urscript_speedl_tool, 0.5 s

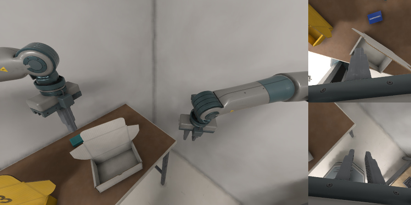R 167 478 347, 4 97 26, 99 0 -13, 28. L -314 358 303, -9 100 -2, 34 5 94, 0. Base. Camera 705, 0 61 79, 100 0 0

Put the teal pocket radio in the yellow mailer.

speedl(in_tool([0.000, 0.000, 0.000, 0.00, 0.00, 0.00]), a=5) # right
rq_move(199) # right
speedl(in_tool([0.106, 0.069, 0.129, 0.05, 0.02, -0.56]), a=5) # left
rq_move(71) # left
set_base([0.000, 0.000, 0.000])
